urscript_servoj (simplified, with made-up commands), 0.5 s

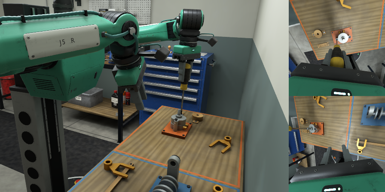R joints 102 72 -88 130 105 -73 55, 453 -240 195, 16 39 -91, 10 -92 -38, 32. L joints 100 24 -86 101 -79 96 -133, 537 41 206, -1 0 -100, -51 -86 1, 29. Torso joints 602. Base. Camera 615 -777 398, -26 91 -32, 96 29 4
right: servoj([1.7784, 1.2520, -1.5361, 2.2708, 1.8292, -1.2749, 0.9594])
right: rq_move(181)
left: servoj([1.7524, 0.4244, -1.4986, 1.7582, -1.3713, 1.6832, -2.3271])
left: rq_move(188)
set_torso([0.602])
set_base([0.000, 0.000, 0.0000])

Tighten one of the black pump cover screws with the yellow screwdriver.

right: servoj([1.7788, 1.2527, -1.5359, 2.2717, 1.8294, -1.2751, 0.9597])
left: servoj([1.7631, 0.4220, -1.4923, 1.7549, -1.3609, 1.6952, -2.2920])
left: rq_move(255)
set_base([0.000, 0.000, -0.0001])
